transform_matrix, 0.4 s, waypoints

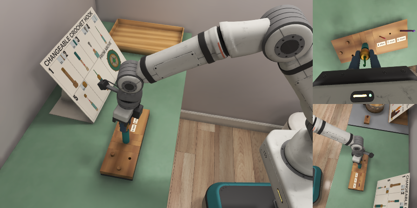R 683 -71 928, 11 -5 -99, -36 -93 0, 24. Camera 620 448 1590, -5 -68 -73, -100 1 5
matrix: 0.928 -0.355 0.111 0.683 -0.352 -0.935 -0.046 -0.071 0.120 0.003 -0.993 0.928; gripper: 0.024

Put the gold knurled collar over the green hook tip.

matrix: 0.935 -0.354 -0.001 0.684 -0.354 -0.935 0.001 -0.072 -0.001 -0.001 -1.000 0.923; gripper: 0.000
